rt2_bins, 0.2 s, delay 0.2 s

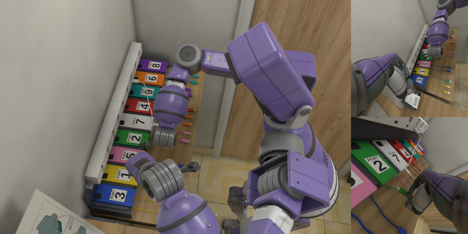R 411 -75 930, -10 1 -100, 22 -98 -3, 0, tips 18 37 107, 19 52 108, 7 44 64, -10 43 56. L 393 234 1260, 0 0 -100, -71 70 0, 4, tips 18 -33 107, 18 -61 108, 6 -43 74, -10 -40 66. Base. Camera 256 595 2078, 10 -57 -82, -98 -17 0

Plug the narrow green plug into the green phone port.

0 135 127 123 128 129 110 255 128 129 127 128 128 128 128 128 128 128 128 128 128 128 128 128 128 128 243 128 128 128 128 128 128 128 128 128 128 128 128 128 128 128
